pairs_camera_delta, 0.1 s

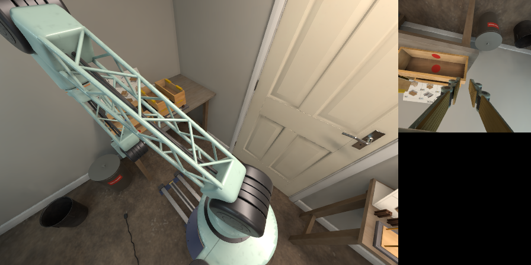R -522 35 860, -67 -14 73, -65 58 -49, 29. Base. Camera 811, 0 -65 -76

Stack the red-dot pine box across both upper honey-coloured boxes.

position x=-2 y=+20 z=+22 rotation rx=+1.3 ry=-1.1 rz=+1.3 | base forward=+0 left=+0 turn_left=+0.0
